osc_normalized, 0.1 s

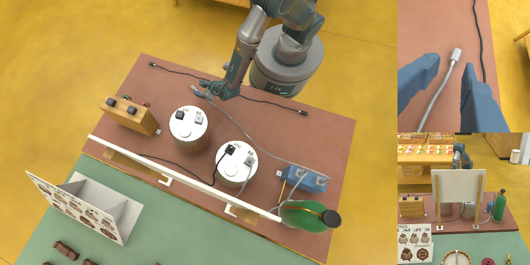R 270 -411 64, -41 -61 -67, -90 38 20, 38. Base. Camera 826 -217 980, -31 -15 -94, -22 97 -9

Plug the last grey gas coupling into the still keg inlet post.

[-0.021, -0.034, -0.020, 0.001, 0.003, -0.028, 0.36, 0.000, 0.000, 0.000]
